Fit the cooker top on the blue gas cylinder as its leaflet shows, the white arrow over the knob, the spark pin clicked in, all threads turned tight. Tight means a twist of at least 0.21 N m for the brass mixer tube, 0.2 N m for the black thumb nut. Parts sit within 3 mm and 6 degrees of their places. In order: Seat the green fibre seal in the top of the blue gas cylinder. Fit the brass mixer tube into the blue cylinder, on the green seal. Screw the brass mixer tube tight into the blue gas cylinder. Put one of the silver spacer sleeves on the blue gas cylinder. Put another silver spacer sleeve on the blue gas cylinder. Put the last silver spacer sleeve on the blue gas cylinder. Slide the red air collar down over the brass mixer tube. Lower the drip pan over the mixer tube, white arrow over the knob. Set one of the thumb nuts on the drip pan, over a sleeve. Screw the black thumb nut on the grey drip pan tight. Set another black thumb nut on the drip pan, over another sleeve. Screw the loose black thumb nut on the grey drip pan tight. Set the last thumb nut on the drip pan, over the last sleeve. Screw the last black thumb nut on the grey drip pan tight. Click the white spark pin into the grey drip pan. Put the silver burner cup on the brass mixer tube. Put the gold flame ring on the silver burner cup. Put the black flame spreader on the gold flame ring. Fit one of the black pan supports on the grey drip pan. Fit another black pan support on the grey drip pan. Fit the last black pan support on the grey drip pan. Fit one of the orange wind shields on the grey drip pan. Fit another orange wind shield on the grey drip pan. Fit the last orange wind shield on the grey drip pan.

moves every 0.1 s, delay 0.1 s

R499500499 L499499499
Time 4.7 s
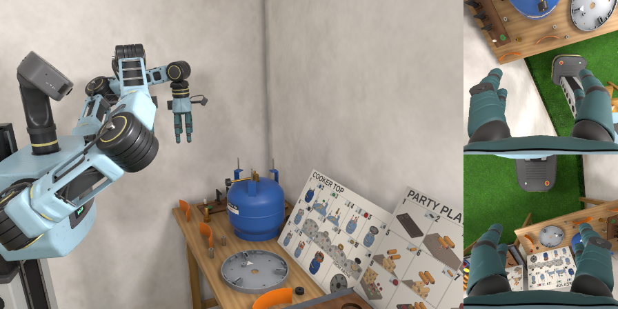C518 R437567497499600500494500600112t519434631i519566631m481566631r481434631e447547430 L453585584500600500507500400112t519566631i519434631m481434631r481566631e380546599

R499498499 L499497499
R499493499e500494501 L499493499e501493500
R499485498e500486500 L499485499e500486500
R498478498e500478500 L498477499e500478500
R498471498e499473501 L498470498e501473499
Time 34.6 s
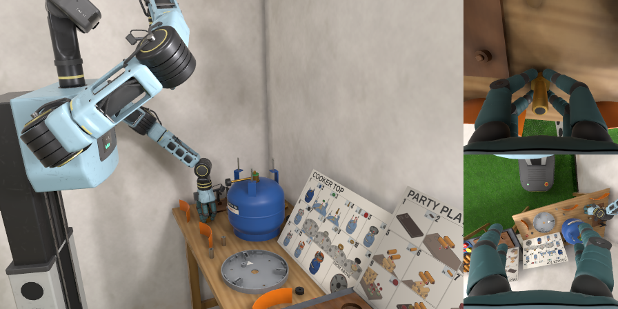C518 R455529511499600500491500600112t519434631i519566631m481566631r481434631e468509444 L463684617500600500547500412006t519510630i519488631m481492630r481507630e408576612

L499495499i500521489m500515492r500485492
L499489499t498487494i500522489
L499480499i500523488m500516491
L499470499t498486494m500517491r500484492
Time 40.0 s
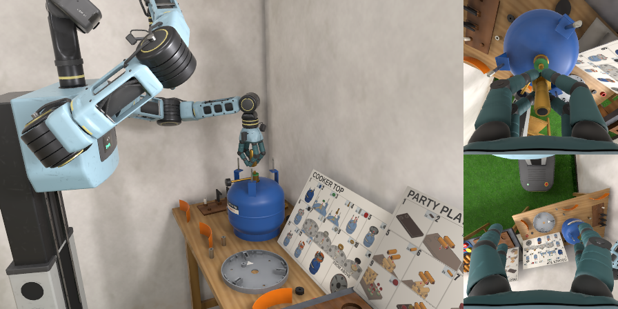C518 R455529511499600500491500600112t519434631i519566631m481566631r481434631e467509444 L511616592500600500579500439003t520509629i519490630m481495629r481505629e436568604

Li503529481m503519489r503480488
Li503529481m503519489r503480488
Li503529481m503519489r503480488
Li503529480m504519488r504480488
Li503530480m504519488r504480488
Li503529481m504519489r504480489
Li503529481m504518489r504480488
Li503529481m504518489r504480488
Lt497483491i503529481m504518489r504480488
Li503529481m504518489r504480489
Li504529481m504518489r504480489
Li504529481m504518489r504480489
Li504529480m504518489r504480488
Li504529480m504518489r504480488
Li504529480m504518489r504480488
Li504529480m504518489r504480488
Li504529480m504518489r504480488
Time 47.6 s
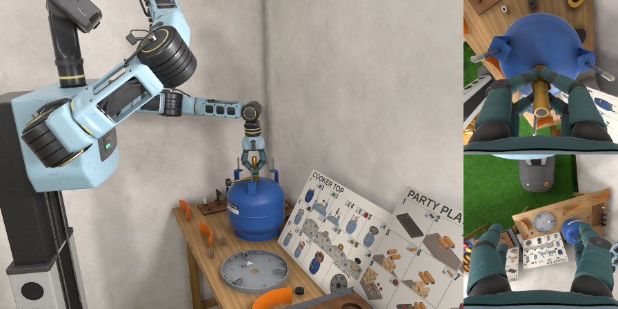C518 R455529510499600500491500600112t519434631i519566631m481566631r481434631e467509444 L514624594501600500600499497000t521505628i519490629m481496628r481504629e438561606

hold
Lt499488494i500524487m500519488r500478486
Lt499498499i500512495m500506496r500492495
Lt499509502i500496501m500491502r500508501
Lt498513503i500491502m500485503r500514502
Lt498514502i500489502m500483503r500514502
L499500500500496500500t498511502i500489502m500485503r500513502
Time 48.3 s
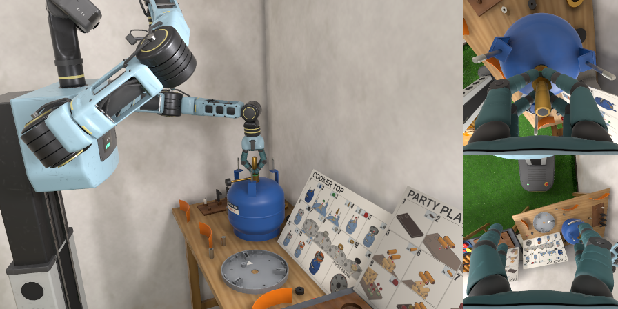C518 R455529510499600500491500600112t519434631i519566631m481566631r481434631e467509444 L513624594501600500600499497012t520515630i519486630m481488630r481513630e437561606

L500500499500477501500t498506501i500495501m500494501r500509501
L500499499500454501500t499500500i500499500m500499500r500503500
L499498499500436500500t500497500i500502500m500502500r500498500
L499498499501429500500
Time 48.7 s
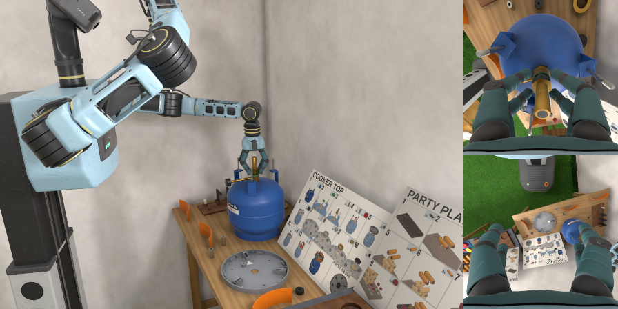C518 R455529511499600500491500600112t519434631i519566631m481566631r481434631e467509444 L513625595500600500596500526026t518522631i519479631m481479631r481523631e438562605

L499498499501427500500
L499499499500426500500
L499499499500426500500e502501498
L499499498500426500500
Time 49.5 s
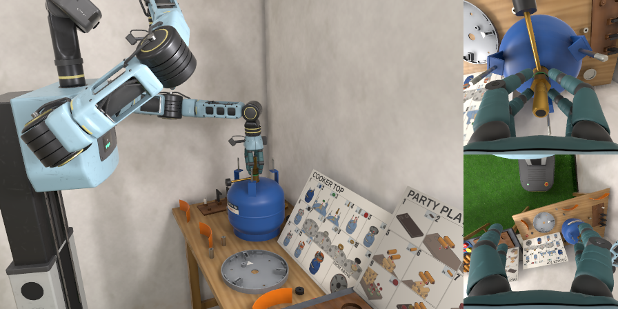C518 R455529511499600500491500600112t519434631i519566631m481566631r481434631e468509444 L514624594500600500464500593022t519519632i519481631m481481631r481520631e438564605

L499499499500426500500e502502498
L499499499500426500500
L499499499500426500500
L499498499500426500500
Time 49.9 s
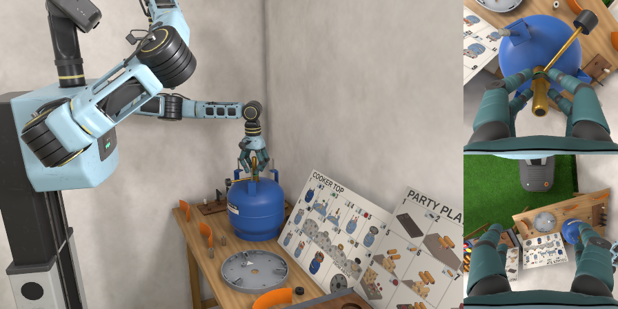C518 R455529511499600500491500600112t519434631i519566631m481566631r481434631e468509444 L514624594499600500411500545022t519519632i519481631m481481631r481520631e438564604

L499499499500426500500
L499498499500426500500
L499499499500426500500e500502499
L499499499500426500500
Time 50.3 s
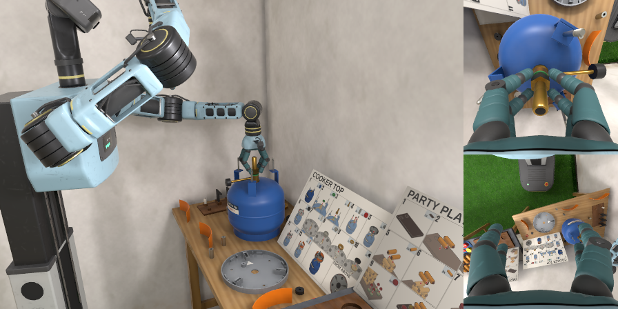C518 R455529511499600500491500600112t519434631i519566631m481566631r481434631e468509444 L514624595500600499407499463022t519519632i519481631m481481631r481520631e438566604

L499498499501426500500
L499498499501426500500
L499498499501427500500
L499499498500427500500
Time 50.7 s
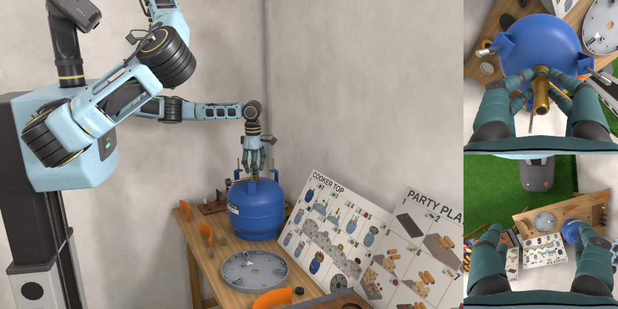C518 R455529511499600500491500600112t519434631i519566631m481566631r481434631e467509444 L514624595500600500466500406022t519519632i519481631m481481631r481520631e437567604

L499499498500426500500
L499498499500430500500
L498499499501449500500e501502498
hold
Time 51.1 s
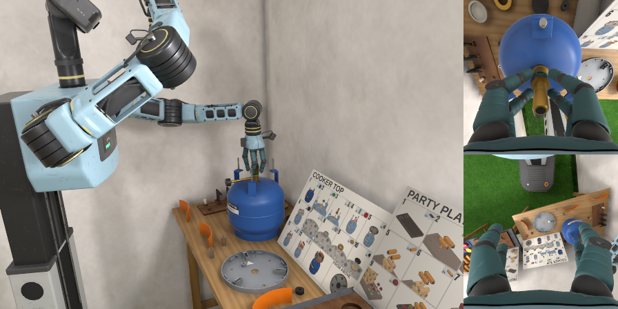C518 R455529511499600500491500600112t519434631i519566631m481566631r481434631e467509444 L514624595500600500554500416022t519519632i519481631m481481631r481520631e437570602

hold
hold
hold
L499499499500500500500
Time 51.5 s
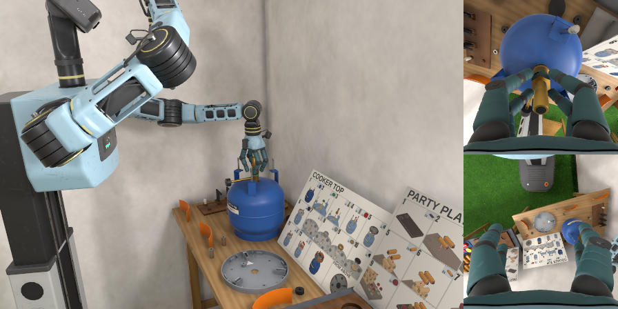C518 R455529511499600500491500600112t519434631i519566631m481566631r481434631e467509444 L514624594500600500566500425022t519519632i519481631m481481631r481520631e437569603

Lt500494500i500506500m500506500r500494500
hold
Lt500494500i500506500m500506500r500494500
Lt500499500i500506500m500506500r500494500
Li500506500m500504500r500494500
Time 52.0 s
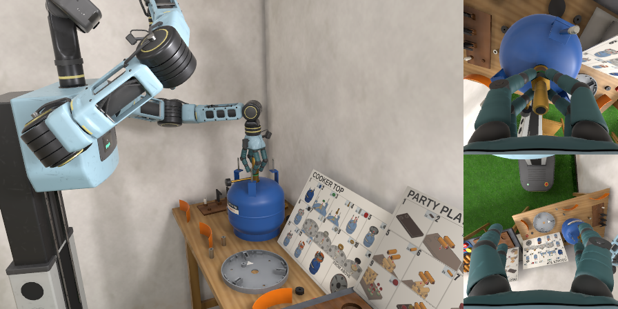C518 R455529511499600500491500600112t519434631i519566631m481566631r481434631e467509444 L514624594500600500566500425012t519514632i519486632m481486632r481514631e437569603

Lt500500499i500506499m500501499r500494499
L499499499i500507499r500494499
Li500508499r500493499
Li500507499
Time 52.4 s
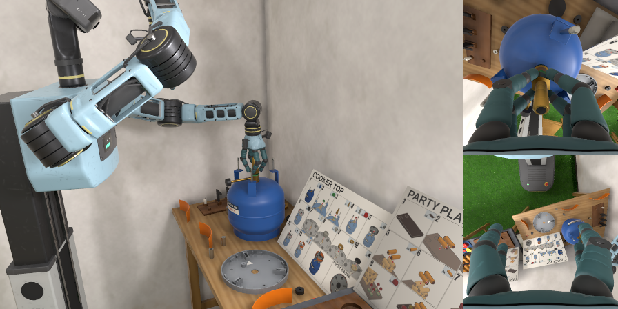C518 R455529511499600500491500600112t519434631i519566631m481566631r481434631e468509444 L514624594500600500566500425009t519515631i519489632m481487631r481511632e437569603

Lt500496499i500507497m500506498r500494497
Lt500491497i500515492m500514495r500486493
Lt500486494i500523487m500521490r500478488
L499499499500512499500t500487494i500523487m500520490r500477488
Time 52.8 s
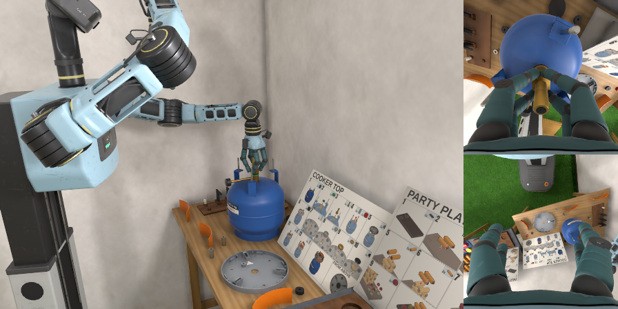C518 R455529511499600500491500600112t519434631i519566631m481566631r481434631e467509444 L514624595500600500566500425004t519511630i519491632m481491630r481509631e437569603

L499498499500535499500
L499498499500556500500t499491496
L499498499500568500500
L499498498500572500500
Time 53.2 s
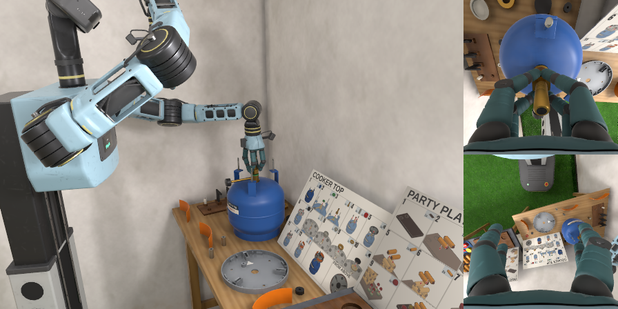C518 R455529511499600500491500600112t519434631i519566631m481566631r481434631e468509444 L514624595500600500532500405000t520508629i519492631m481493629r481508631e437569603

L499498498500573500500
L499498498500574500500e502493501
L499498498500574500500
L498498498500574499500
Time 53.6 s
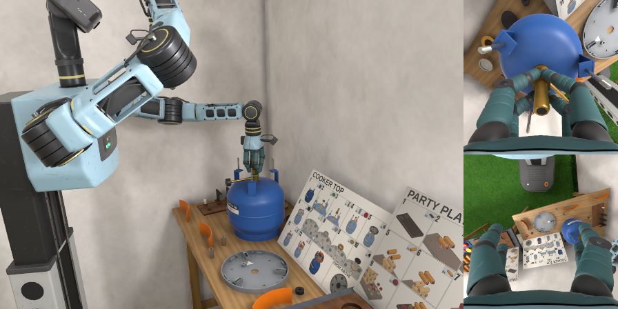C518 R455529511499600500491500600112t519434631i519566631m481566631r481434631e468509444 L514624595500600500443500418000t520508629i519492631m481493629r481508631e438567604

L498498498500574500500
L498498498499574500500
L498498499500573500500
L498498499500573500500e503495500
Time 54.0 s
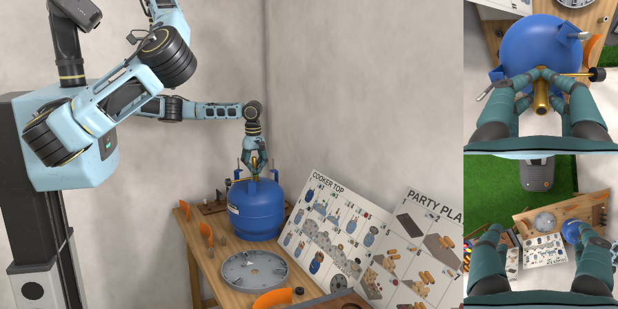C518 R456529511499600500491500600112t519434631i519566631m481566631r481434631e468509444 L514624595500600500401500488000t520508629i519492631m481493629r481508631e438566604

L498498499500573500500
L498498499500574500500
L498498499500574500500
L498498499500574500500
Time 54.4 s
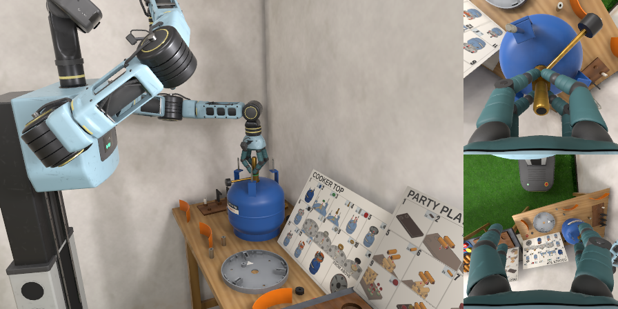C518 R455529510499600500491500600112t519434631i519566631m481566631r481434631e467509444 L514624594500600500418500557000t520508629i519492631m481493629r481508631e438565604

L498498499500574500500e503494500
L498498499500574500500
L498498499500574500500
L498498499500573500500
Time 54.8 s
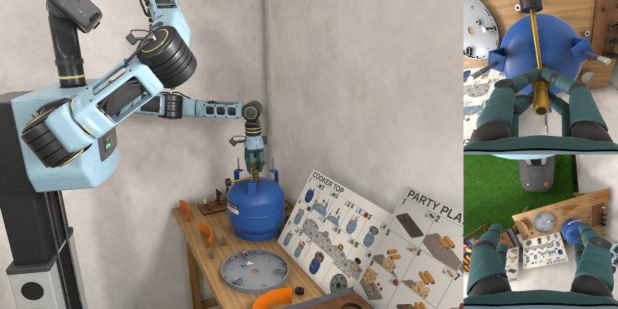C518 R455529510499600500491500600112t519434631i519566631m481566631r481434631e467509444 L514624594500600500488500599000t520508629i519492631m481493629r481508631e438563605

L498498500500573500500
L498498500500574500500
L498498500501574500500
L499498500501574499500e502495500
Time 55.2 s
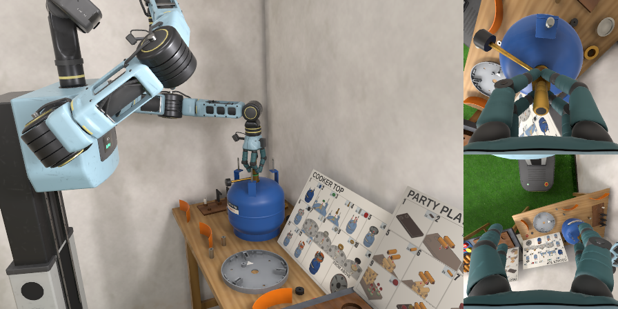C518 R455529510499600500491500600112t519434631i519566631m481566631r481434631e467509444 L514624594499600500573500568000t520508629i519492631m481493629r481508631e438562605

L499498500500574499500
L499498500500561499500
L499498500500539500500
hold
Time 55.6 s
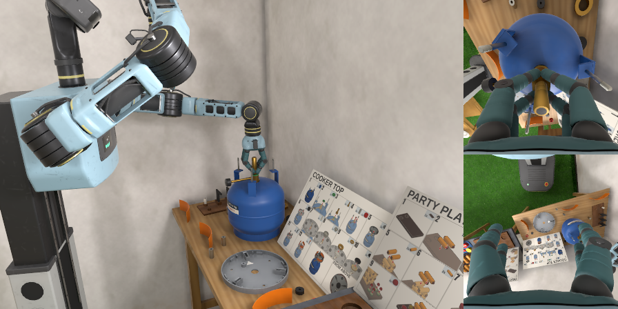C518 R455529511499600500491500600112t519434631i519566631m481566631r481434631e468509444 L514624594500600500600500504000t520508629i519492631m481493629r481508631e438561605

hold
L499498499
hold
Lm500516492r500479489
Lt499496498i500514492m500510495r500486492
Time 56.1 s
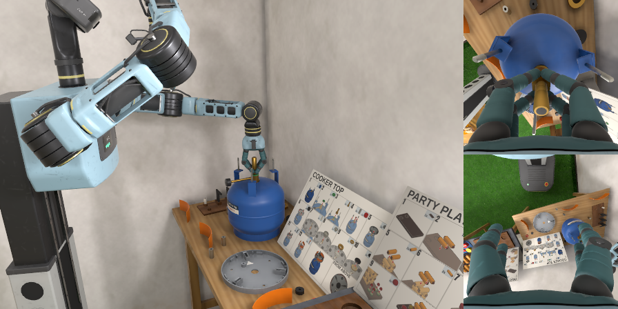C518 R455529511499600500491500600112t519434631i519566631m481566631r481434631e468509444 L514624594500600500600500499000t520508629i519492631m481493629r481508631e438561605

Lt499505501i500500498m500498500r500500498
Lt499511502i500490500m500489502r500510500
Lt499511502i500489500m500488502r500511500
Lt499510502i500489501m500488502r500511501
L499499499500496500500t499504501i500491500m500491501r500507500
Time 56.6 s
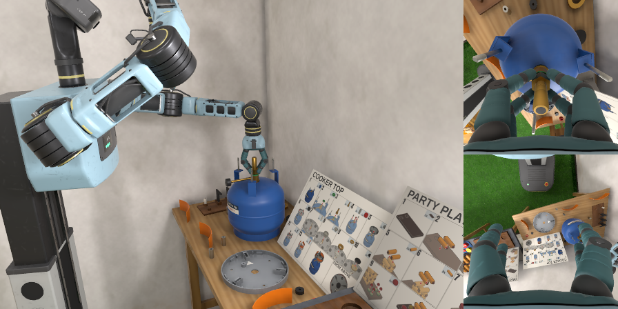C518 R455529511499600500491500600112t519434631i519566631m481566631r481434631e468509444 L514624594500600500600500499018t519518631i519484631m481484631r481517631e438561605

L499499499500478500500t500501500i500498500m500498500r500502500
L499499499500456500500t500499500i500501500r500499500
L499499499500439500500m500502500
L499499499500432500500t500499500
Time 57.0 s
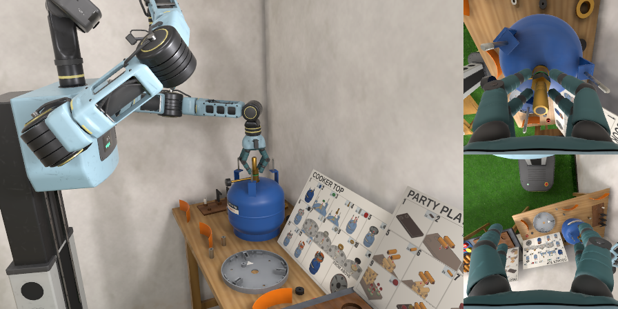C518 R455529511499600500491500600112t519434631i519566631m481566631r481434631e468509444 L514624595500600500596500527024t518520631i519480631m481479631r481520631e438561605

L499499499500430500500m500501500e501501499
L498499499501429500500
L498499499501429500500
L499499499500429500500
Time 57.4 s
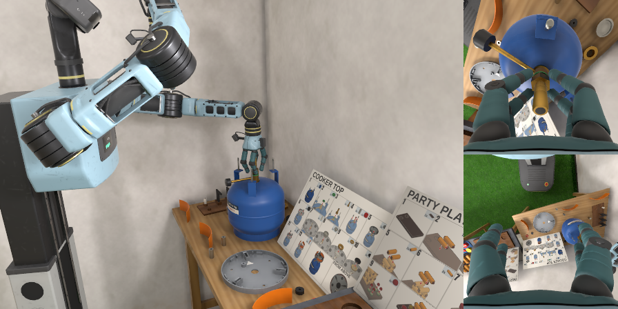C518 R455529511499600500491500600112t519434631i519566631m481566631r481434631e467509444 L514624595500600500548500588023t518519631i519481631m481480631r481519631e438562605

L499499499500429500500
L499499499500429500500
L499499498500429500500e502501498
L499499498500429500500
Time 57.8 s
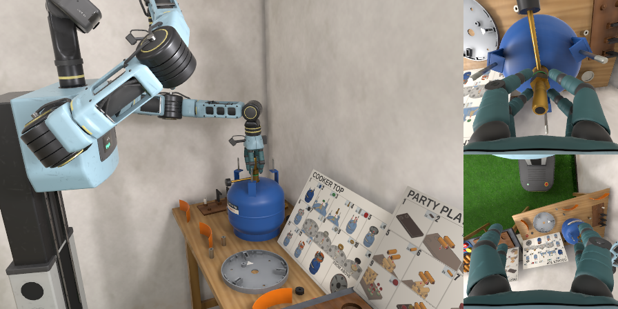C518 R455529511499600500491500600112t519434631i519566631m481566631r481434631e467509444 L514624595500600500469500595023t518519631i519481631m481480631r481519631e438563605

L499499499500429500500
L499499499500429500500
L499499499500429500500
L499499499500429500500
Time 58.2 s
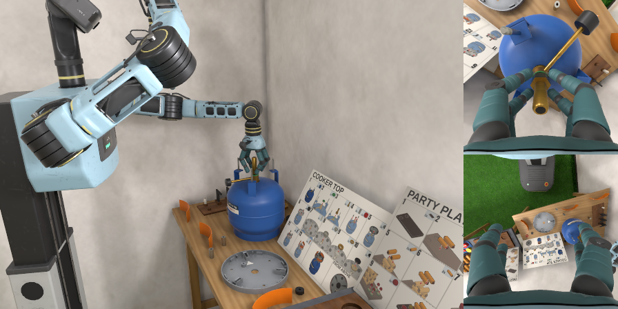C518 R455529511499600500491500600112t519434631i519566631m481566631r481434631e467509444 L514624594499600500406499534023t518519631i519481631m481480631r481519631e438565604

L499499499500429500500
L498499499500429500500
L498499499500429500500e500502499
L499499499500429499500
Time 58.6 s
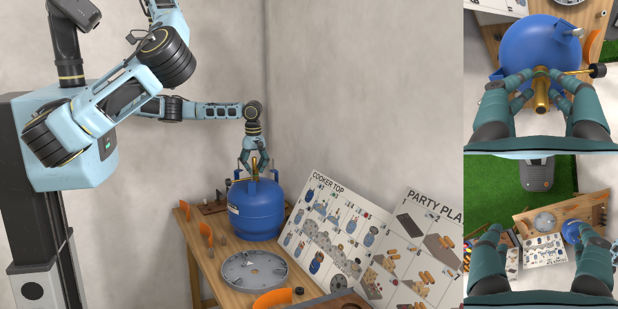C518 R455529511499600500491500600112t519434631i519566631m481566631r481434631e467509444 L514624594499600499410499456023t518519631i519481631m481480631r481519631e438566604

L499499499500429500500
L499499499500429500500
L499499499500429500500
L499499499501429500500
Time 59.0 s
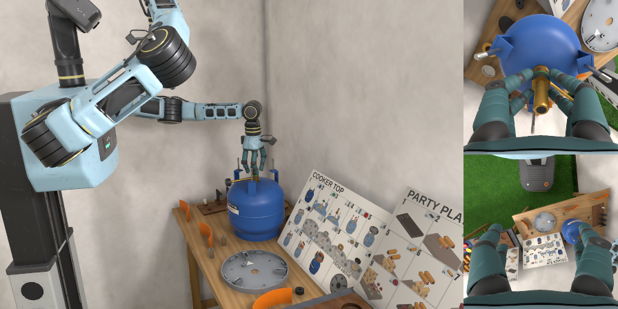C518 R455529511499600500491500600112t519434631i519566631m481566631r481434631e467509444 L514624595500600499461499408023t518519631i519481631m481480631r481519631e437567604

L498499498501429500500e501503498
L499499498501433500500
L498499499500452500500
L499499499500473500500
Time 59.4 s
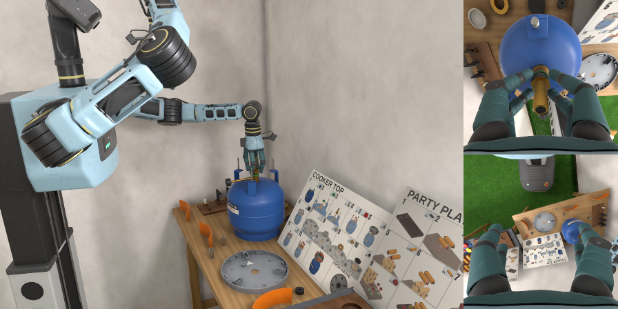C518 R455529511499600500491500600112t519434631i519566631m481566631r481434631e467509444 L514624594500600500537500407023t518519631i519481631m481480631r481519631e437568603

hold
L499499499
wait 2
Lt500495500i500506500m500506500r500495500
hold
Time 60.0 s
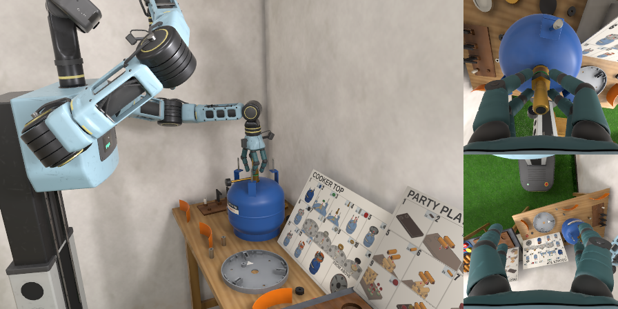C518 R455529511499600500491500600112t519434631i519566631m481566631r481434631e467509444 L514624594500600500551500414023t518519631i519481631m481480631r481519631e437569603

Lt500495500m500506500r500495500
Lt500495500i500506500m500506500r500495500
Lt500495500i500506500m500506500r500495500
Lt500500499i500506500m500501500r500495500
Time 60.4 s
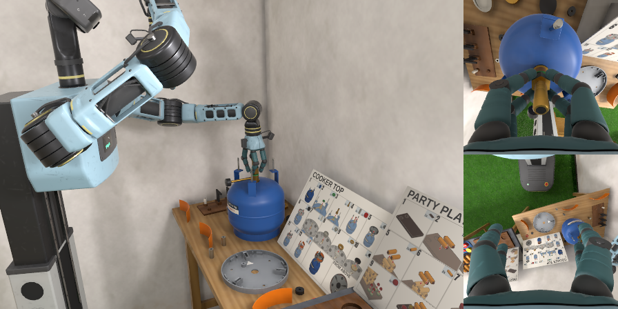C518 R455529511499600500491500600112t519434631i519566631m481566631r481434631e467509444 L514624594500600500551500414011t518514632i519487632m481487632r481513631e437569603

Lt500498499i500502499m500503499r500499500
Lt500492497i500510495m500511495r500492496
Lt500487495i500517491m500519491r500484492
Lt500484493i500521489m500523488r500479489
L499498499500512500500m500522489r500481490
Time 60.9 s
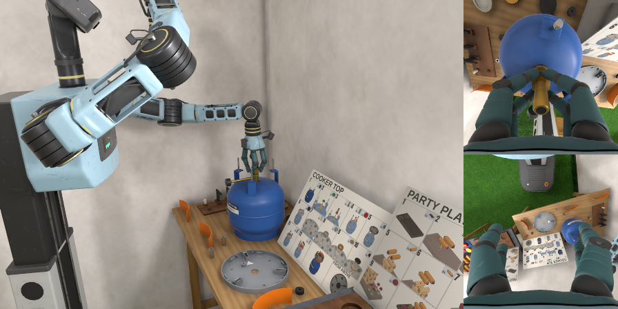C518 R455529511499600500491500600112t519434631i519566631m481566631r481434631e467509444 L514624594500600500551500414007t519512631i519490631m481489631r481510631e437569603

L499498499500533500500t499488495i500517492m500518491r500484492
L499498499500554499500t499494498i500512495m500512495r500488495
L499498498500566499500i500512494
L499498498500570499500t499493497i500514493m500514493r500486493
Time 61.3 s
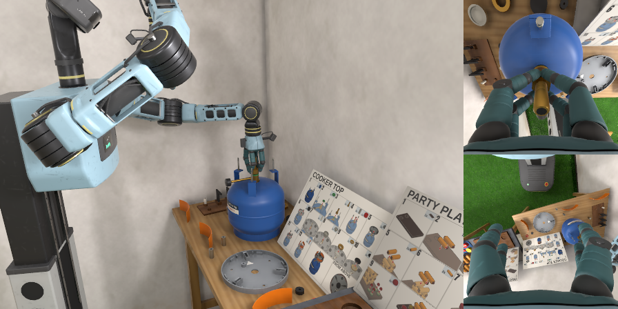C518 R455529511499600500491500600112t519434631i519566631m481566631r481434631e467509444 L514624595500600500524500403000t520508629i519492630m481493630r481509630e437569603

L499498498500570500500t499492496i500517492m500516492r500484492
L499498498500571500500t499490495i500519490m500518490r500482490e503493501
L499498498500571500500
L498498498500571500500
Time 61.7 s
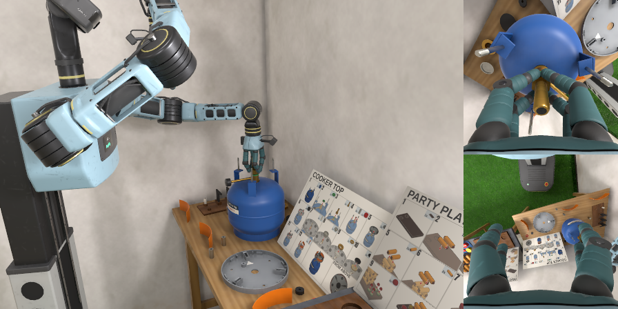C518 R455529511499600500491500600112t519434631i519566631m481566631r481434631e467509444 L514624595500600500448500415000t520507629i519492630m481493630r481509630e437567604

L498498498500571500500i500518490r500483491
L498498498500571500500
L498498499500571500500
L498498499500571500500
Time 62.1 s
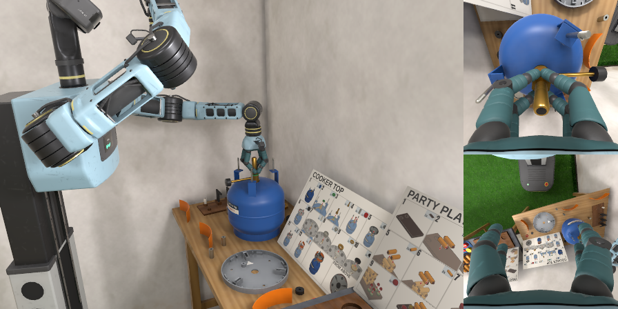C518 R456529511499600500491500600112t519434631i519566631m481566631r481434631e467509444 L514624595500600500401500489000t520507629i519492630m481493630r481509630e438566604

L498498499500571500500e503494500
L498498499500571500500
L498498499500570500500
L498498499500570500500
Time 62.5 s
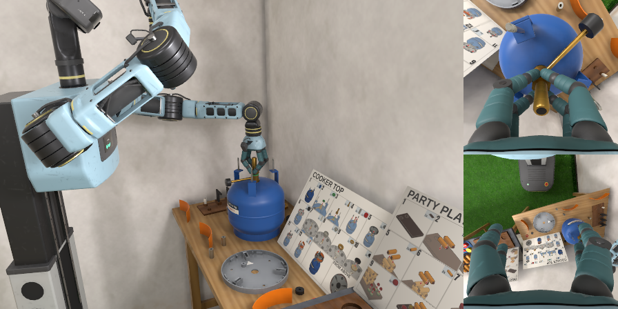C518 R455529510499600500491500600112t519434631i519566631m481566631r481434631e467509444 L514624594500600500423500564000t520507629i519492630m481493630r481509630e438564605

L498498499500571500500
L498498499500571500500
L498498499500571500500
L498498499500571500500e502494500
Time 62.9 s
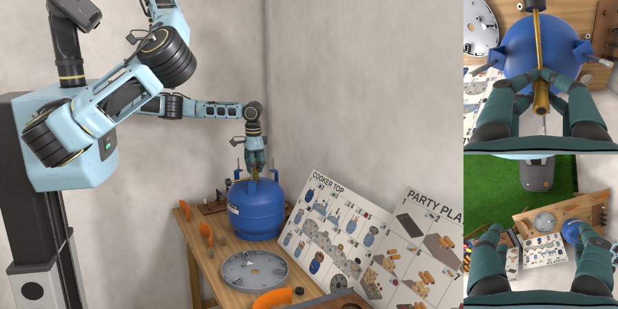C518 R455529510499600500491500600112t519434631i519566631m481566631r481434631e467509444 L514624594500600500493500600000t520507629i519492630m481493630r481509630e438563605

L498498500500571500500
L498498500500571499500
L498498500500571499500
L499498500500571499500
